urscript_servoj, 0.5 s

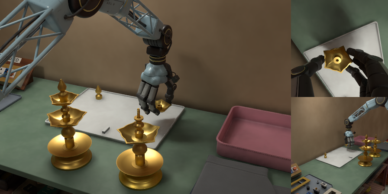R joints -8 55 11 71 -11 55 -160, 866 205 89, 0 0 -100, -100 -1 0, 85, tips 0 -56 176, 30 29 178, 0 52 178, -30 31 178. Torso joints 486. Base. Camera 47 -746 780, 55 69 -46, 78 -63 -2
servoj([-0.1440, 0.9611, 0.1885, 1.2407, -0.1890, 0.9560, -2.7927])
rq_move(112)
set_thumb([0.000, -0.056, 0.176])
set_index([0.030, 0.029, 0.178])
set_middle([0.000, 0.052, 0.178])
set_ring([-0.030, 0.031, 0.178])
set_torso([0.486])
set_base([0.000, 0.000, 0.0000])

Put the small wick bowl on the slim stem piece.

servoj([-0.0935, 0.7080, 0.1621, 1.5032, -0.1264, 0.9414, -2.6099])
rq_move(136)
set_thumb([0.000, -0.041, 0.175])
set_index([0.030, 0.021, 0.176])
set_middle([0.000, 0.044, 0.178])
set_ring([-0.030, 0.022, 0.176])
